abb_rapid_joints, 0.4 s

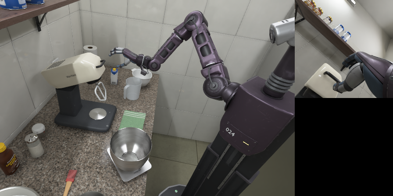R joints 28 133 -86 119 136 64 -13, 263 -631 1303, 61 -60 -53, 37 -37 85, 57, tips 12 4 104, 18 74 106, 4 74 106, -11 75 102, -22 73 92. Torso joints 850. Camera 685 84 1714, -55 -57 -61, -78 62 13
MoveAbsJ [28.1,132.6,-86.4,119.4,135.8,64.0,-12.6], vmax, fine, tool0;
g_MoveTo 57.2;
Set_thumb [12.4,4.1,104.2];
Set_index [18.0,73.7,105.6];
Set_middle [3.5,74.2,105.6];
Set_ring [-10.5,74.6,102.4];
Set_little [-22.3,73.4,92.1];
Set_torso [849.6];

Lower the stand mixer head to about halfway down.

MoveAbsJ [29.0,138.0,-88.8,125.4,134.2,65.1,-11.9], vmax, fine, tool0;
g_MoveTo 57.4;
Set_thumb [12.5,4.2,104.2];
Set_index [17.9,73.6,105.3];
Set_middle [3.8,73.7,105.6];
Set_ring [-10.5,75.1,102.5];
Set_little [-23.0,76.2,91.0];
